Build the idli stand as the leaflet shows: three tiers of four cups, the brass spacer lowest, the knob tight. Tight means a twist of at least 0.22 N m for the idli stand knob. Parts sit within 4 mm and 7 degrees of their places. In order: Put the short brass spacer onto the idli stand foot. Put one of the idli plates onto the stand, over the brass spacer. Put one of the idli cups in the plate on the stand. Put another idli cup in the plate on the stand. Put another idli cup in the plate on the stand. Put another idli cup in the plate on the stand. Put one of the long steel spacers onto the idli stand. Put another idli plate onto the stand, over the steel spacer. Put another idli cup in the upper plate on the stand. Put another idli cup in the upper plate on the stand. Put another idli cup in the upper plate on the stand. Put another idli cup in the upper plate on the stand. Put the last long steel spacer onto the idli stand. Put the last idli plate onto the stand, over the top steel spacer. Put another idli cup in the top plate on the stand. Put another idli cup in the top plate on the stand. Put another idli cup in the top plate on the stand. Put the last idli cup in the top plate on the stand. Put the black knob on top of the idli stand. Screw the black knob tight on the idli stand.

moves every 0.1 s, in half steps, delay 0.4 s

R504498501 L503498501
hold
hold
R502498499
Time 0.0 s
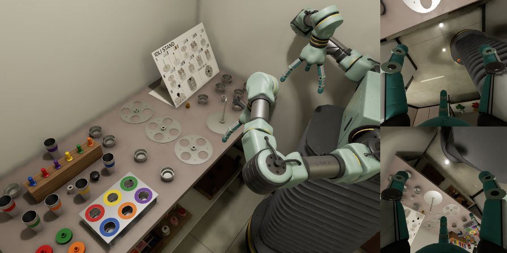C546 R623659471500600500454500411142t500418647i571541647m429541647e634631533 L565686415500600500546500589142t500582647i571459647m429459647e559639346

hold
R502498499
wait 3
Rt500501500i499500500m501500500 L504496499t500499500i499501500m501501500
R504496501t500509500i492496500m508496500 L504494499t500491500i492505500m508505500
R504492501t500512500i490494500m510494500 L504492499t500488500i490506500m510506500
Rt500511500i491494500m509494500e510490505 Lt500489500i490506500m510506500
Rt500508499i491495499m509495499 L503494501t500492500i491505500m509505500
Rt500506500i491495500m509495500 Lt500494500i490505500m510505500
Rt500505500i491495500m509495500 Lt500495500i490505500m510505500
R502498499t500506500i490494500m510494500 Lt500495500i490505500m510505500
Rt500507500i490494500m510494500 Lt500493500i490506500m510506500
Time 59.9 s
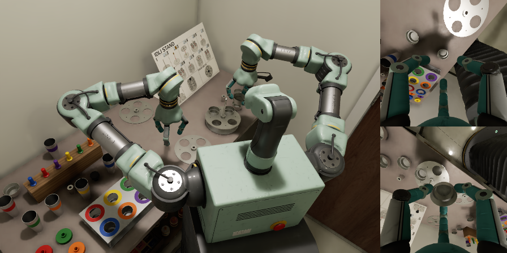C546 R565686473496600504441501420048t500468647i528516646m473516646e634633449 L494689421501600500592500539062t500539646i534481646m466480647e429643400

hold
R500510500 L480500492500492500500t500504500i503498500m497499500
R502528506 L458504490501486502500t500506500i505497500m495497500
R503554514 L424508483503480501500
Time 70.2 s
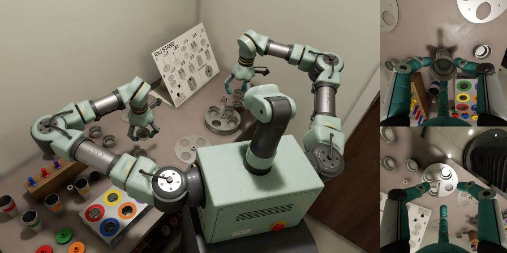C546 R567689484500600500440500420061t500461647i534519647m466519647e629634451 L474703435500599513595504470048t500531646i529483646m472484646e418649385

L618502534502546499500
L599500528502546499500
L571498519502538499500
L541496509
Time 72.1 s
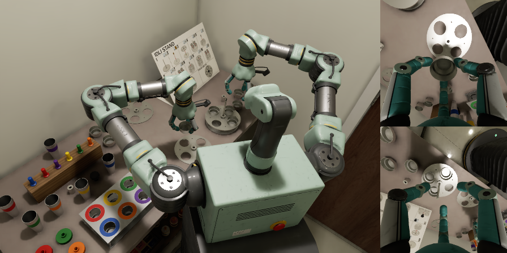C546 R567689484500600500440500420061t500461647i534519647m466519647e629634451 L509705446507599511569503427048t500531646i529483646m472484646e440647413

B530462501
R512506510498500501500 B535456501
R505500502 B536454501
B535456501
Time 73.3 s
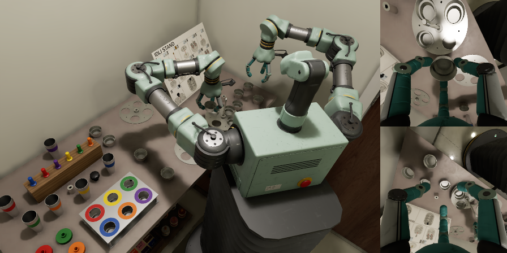C546 R594689518500600500440500420061t500461647i534519647m466519647e656633485 L537705480507599511569503428048t500531646i529483646m472484646e467647445

hold
hold
hold
hold
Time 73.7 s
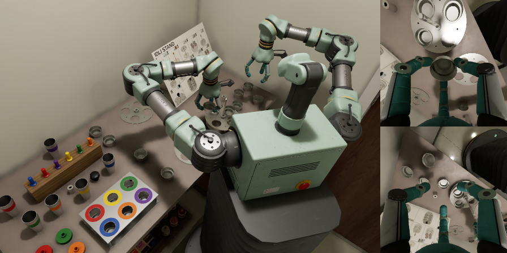C546 R593689517500600500440500420061t500461647i534519647m466519647e656634485 L536704479507599512569503428048t500531646i529483646m472484646e467647445

hold
hold
hold
R489510504t500503500i497499500m502499500 L506508500
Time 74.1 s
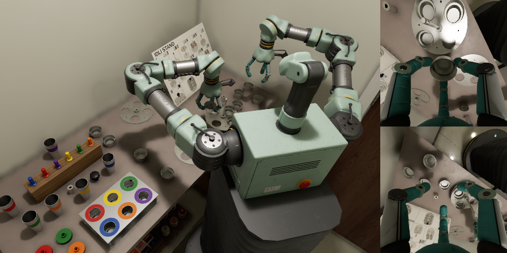C546 R593689518500600500440500420061t500461647i534519647m466519647e656634485 L536705479507599511569503428048t500531646i529483646m472484646e467647446

R474522509t500505500i495498500m504498500 L515520499
R452544519t500505500 L525538499
R434560530t500505500i495497500m504498500 L536550500
R417580536t500505500i495497500m504498500 L545560501
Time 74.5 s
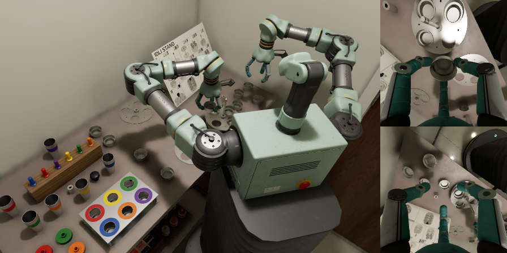C546 R593689518500600500440500420061t500462647i534519647m466519647e656634485 L536705479507599511569503428048t500531646i529483646m472484646e467648446

R408590539m504498500 L549562500
R405598538t500503499i496498499m504498499 L538554499
R405598536t500506498i492495497m508495498 L525542499
R410594532t500501500i500500499m501499500 L512526498
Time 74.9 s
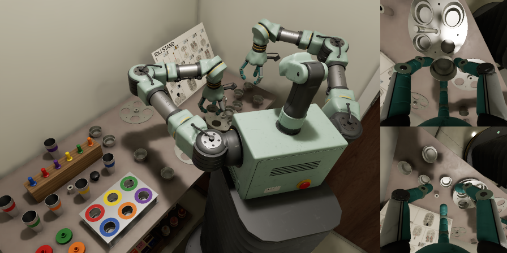C546 R584698522500600500440500420049t500468647i528516647m471517647e646639488 L541712480507599511569503428048t500531646i529483646m472484646e471652449

R417588530t500499501i502501501 L504512499501500497500
R438572522
R457556516i502501501
R479534507
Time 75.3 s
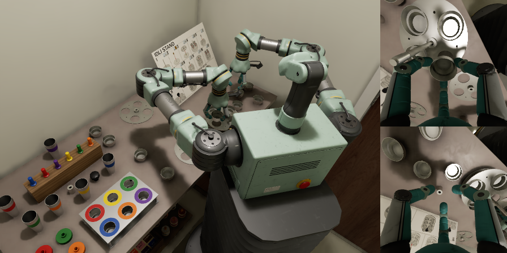C546 R567716529500600499440500420037t500473646i522513645m477513646e628650491 L546720480507599511569503428048t500531646i529483646m472484646e475657452

hold
hold
R501498497 Lm508506497
hold
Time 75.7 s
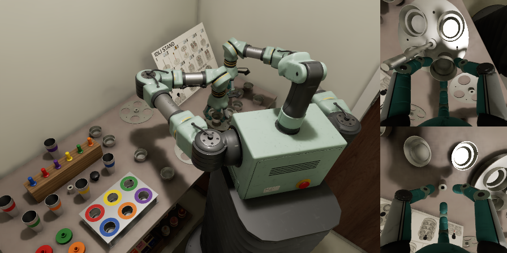C546 R560724532500600500440500420042t500471647i525515647m475514646e616657490 L546721480508599512569503428048t500531646i529483646m472484646e475658452

hold
L501514497501500502500
L503530497
L503538497
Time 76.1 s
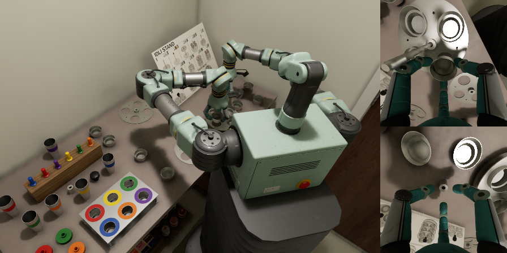C546 R560725532500600500440500420042t500471647i525515647m475514646e616658490 L546721480508599512569503428048t500531646i529483646m472485646e475658452

L501536497
L501526497
L501516497
hold
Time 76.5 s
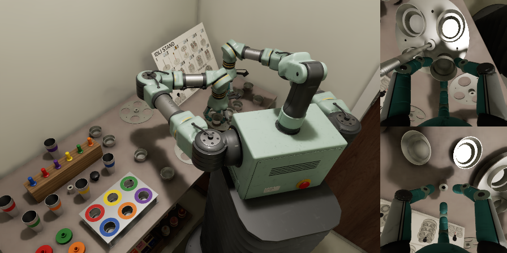C546 R560725532500600500440500420042t500471647i525515647m475514646e616658490 L546724480508599512569503428048t500531646i528483646m472485646e475660452

hold
hold
hold
R501524497t500505500i496498500m504498500 L501500497t500497499i495503499m504502499
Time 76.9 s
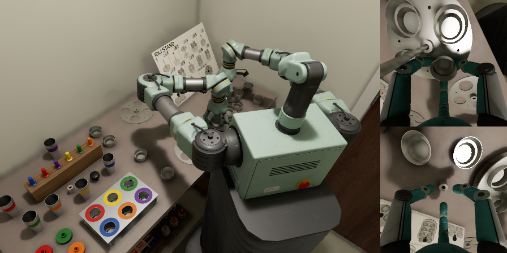C546 R560725532500600500440500420042t500471647i525515647m475514646e616658490 L546728480507599512569503428048t500531646i528483646m472485646e475663452

R503550497 Lt500499500i499500500m501500500
R502560495t500505500i496498500 Lt500501500i501499500m499499500
R503548497t500505500i496497500m504498500 Lt500503500i502499500m498499500
R501528497t500505500i496497500m504498500 L501496497t500504500i503498500m496498500
Rt500505500i496497500 L501490497t500505500i504498500m495497500
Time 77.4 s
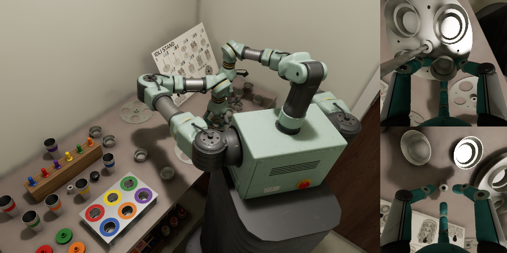C546 R560728532500600500440500420037t500474647i523513647m477513646e616660490 L546728480507599512569503428049t500532646i529483646m472485646e475663452

Rt500505500i495498500m504498500 L501478497t500504500m495497500
R503500497t500505500i495498500m504498500 L499464498i502499500
Rt500505500i495498500m504498500 L496456499500498500500m499499500
Rt500506500i495497500m504498500 L486456503498496501500t500501500
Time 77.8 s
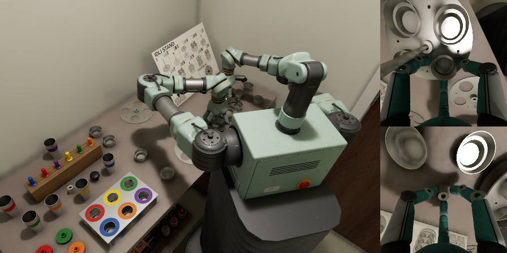C546 R560735532500600500440500420026t500480647i519511647m481511646e615664489 L546728480507599512569503428057t500536646i532481647m469483646e475663452

Rt500501499i499499499m501499499 L465464510496492501500
R501494497t500505497i493496496m507496496 L438474518497488503500
R501482497t500510495i487492492m513492493 L410484528497486503500
R500462494t500513493i483490490m516490491 L387492534497486503500
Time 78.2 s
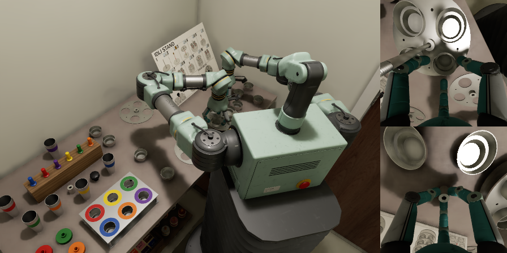C546 R560735532500600500440500420018t500485647i515509647m484510647e615664489 L546723480507599512569503428062t500539646i534480647m466481646e475659452

R494434479i484491491 L371494538496486501500e435500445
R490412459 L366498540496484501500
R482398432i485492491m516491491 L363500539496484501500
R478392414 L363504539495484504500
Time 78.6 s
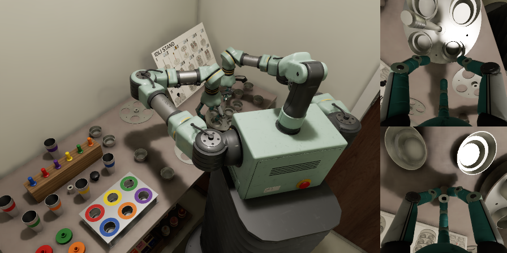C546 R560733532500600500440500420015t500486646i514508646m485509646e616663490 L533720484505599510574503433062t500539646i534480647m466481646e468656447

R474390403 L363506539495486504500
R474390399 L365508538497486503500
R476390396 L364510536497486503500
R479392395 L363512534496484501500
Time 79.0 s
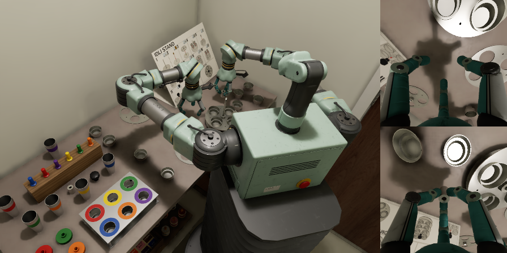C546 R556717522500600501440500420015t500486646i513508646m485509646e619653490 L509720491504600507580502440062t500539646i534480647m466481646e458656437

R485404393 L363510534496484501500
R492422395i484493491 L361510533497484503500
R497444410 L363510532497486503500
R502460429 L365512532497486503500
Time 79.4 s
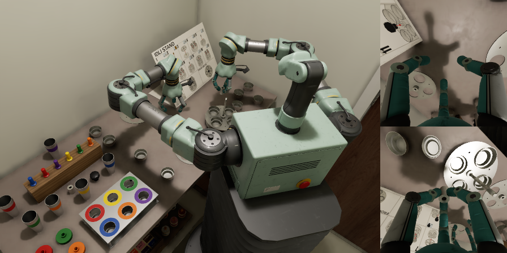C546 R552700506500600501440500420015t500486646i513507646m485509646e621642489 L486722497502600505585501447062t500539646i534480647m466481646e453655432

R503476456 L372514529494486502500
L384516527494484502500
L409516520496484501500
L434514513497486503500
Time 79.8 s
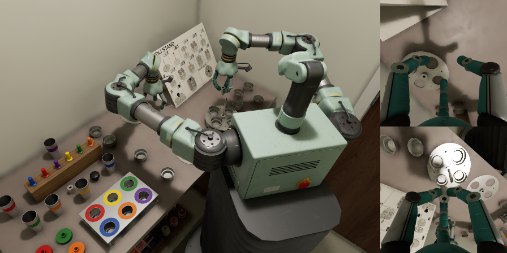C546 R551692493500600501440501420015t500487646i513508646m485509646e622635488 L467724502501600503588500453062t500539646i534480647m466481646e453656431

L464510507499490503500
L484504502
hold
hold
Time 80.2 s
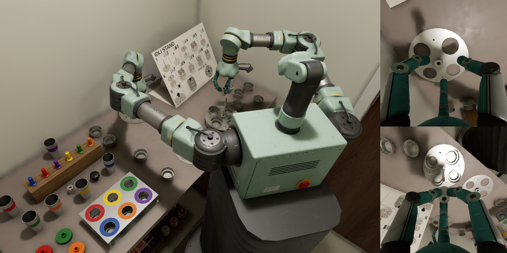C546 R551690491500600500440500420015t500487646i513508646m485509646e622634488 L450728506501600500592499461062t500539646i534480647m466481646e456658435

hold
hold
L503496497
hold
L505494496
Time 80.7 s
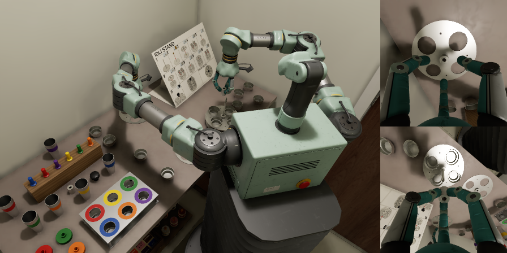C546 R551690491500600500440500420015t500487646i513508646m485509646e622634488 L448729506500600500593500463062t500539646i534480647m466481646e457659436

hold
hold
Rt500510495i484494492
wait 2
R511502496
R520508497e515520505
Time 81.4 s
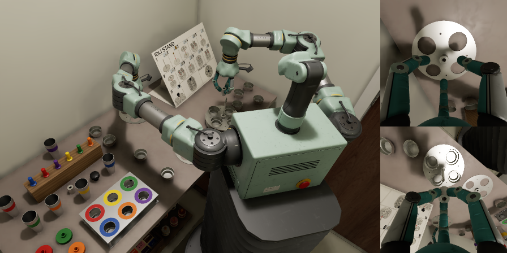C546 R551690491500600500440500420015t500487646i513508646m485509646e622634488 L448728506500600500593500463062t500539646i534480647m466481646e457658436

R526514497499500503500e522524507
R525516498
R521512499
R514510497501500502500
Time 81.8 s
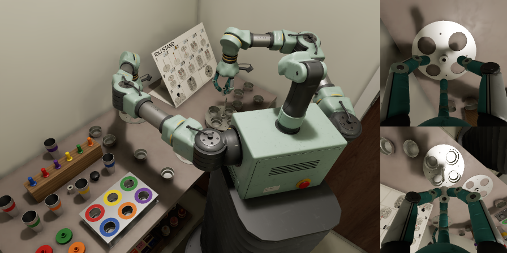C546 R552691491500600500440500420015t500487646i513509646m485509646e623635488 L448728506500600500593500463062t500539646i534480647m466481646e457658436

R509510497
R506510498
R504510499
R502510499
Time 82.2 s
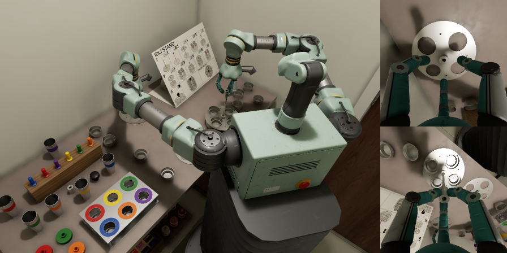C546 R555693491499600500440499420015t500487646i513509646m485509646e626638489 L448728506500600500593500463062t500539646i534480647m466481646e457659436

hold
hold
hold
R503498497
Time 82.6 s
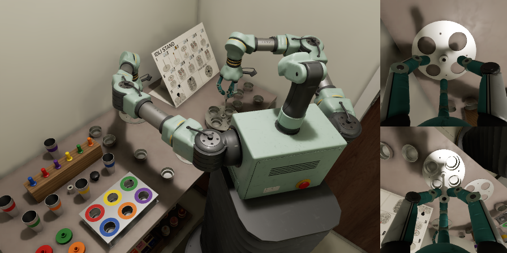C546 R556696491499600500440499420015t500487646i513509646m485509646e627639489 L448728506500600500593500463062t500539646i534480647m466481646e457659436

hold
hold
R504508499
R504520499
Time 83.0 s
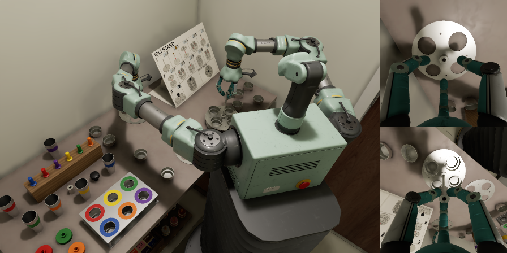C546 R556696491499600500440499420015t500487646i513509646m485509646e627639489 L448728506500600500593500463062t500539646i534480647m466481646e457659436

R504542499
R504560499t499510495m517491490
R503576497
R504584499501500502500
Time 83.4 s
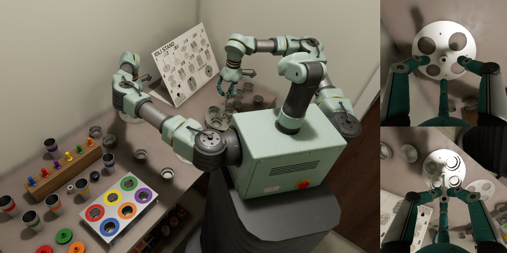C546 R556697491499600500440499420015t500487646i513509646m485509646e627640489 L448728506500600500593500463062t500539646i534480647m466481646e457659436

R503584497
R503580497
R501564497
R501548497
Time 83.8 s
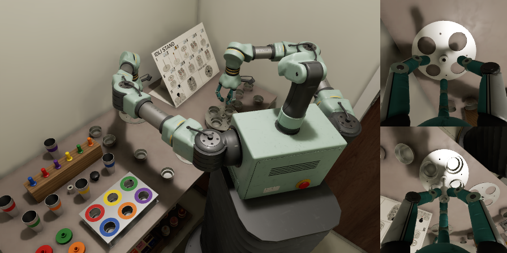C546 R556710491499600500440499420015t500487646i513509646m485509646e627648490 L448728506500600500593500463062t500539646i534480647m466481646e457659436

R501530497
R503516497
hold
hold
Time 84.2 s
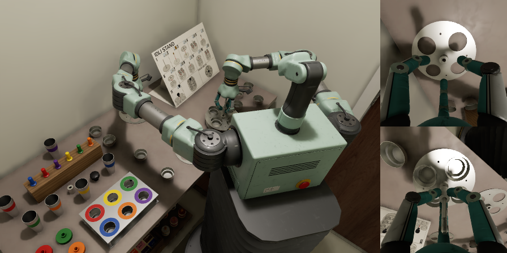C546 R556720491498600500440499420015t500487646i513509646m485509646e627656491 L448728506500600500593500463062t500539646i534480647m466481646e457659436

hold
Lt500496500i497502500m504502500
Rt499510495i485493491m518492490 Li496503500
Rt499510495 Lt500495500m504502500
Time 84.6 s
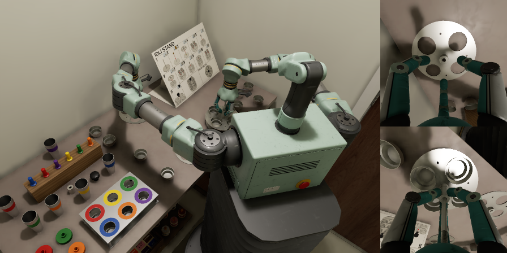C546 R556723491498600500440499420015t500487646i513509646m485509646e627657491 L448728506500600500593500463062t500539646i534480647m466481646e457659436

Rt499510495 Lt500499500i499500500m501500500
Rt499509496 Lt500496499i495503499m506503499
Lt500498500i498501500m502501500
Lt500496499i495503499m505503499
Rt499510496i485493492m518491490 Lt500500501i500500501m500500501
Rt499510495
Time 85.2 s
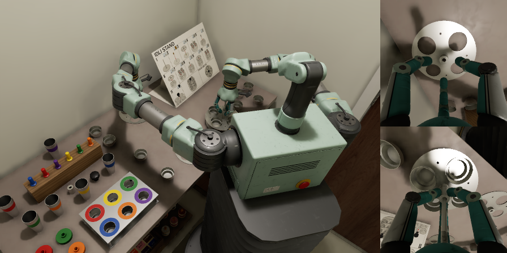C546 R556723491498600500440499420015t500487646i513508646m485509646e627657491 L448728506500600500593500463054t500534646i530483646m470483646e457659436

hold
hold
Rt499507496i488495494m514493492 L505514496t500495500i496502500m504502500
Rt500502499i496498498m505498498 L505532496i495503500m505503500
R502496499t500499500i501500500m499500500 L505546496t500494500i495503500m505503500
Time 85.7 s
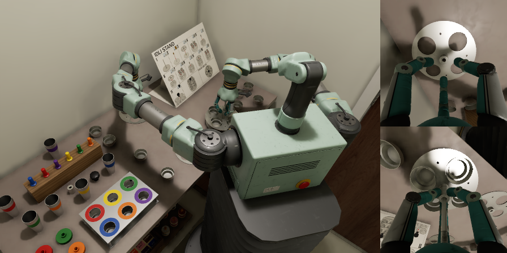C546 R556723491498600500440499420015t500486646i513508646m485509646e627657491 L448728506500600500593500463049t500533647i528484647m472484647e457659436

R502492499t500498500i502501500m498501500 L503546497t500495500i495503500m505503500
R502480499t500497500i503502500m497502500 L503536497t500495500i495503500m505503500
R501462497t500496500i503502500m497502500 L503524497t500495500i495503500m505503500
R503434497t500487500i510506500m490506500 L503512497t500495500i495503500m505503500
R503410497t500479500i517510500m483510500 Lt500495500i495503500m505503500
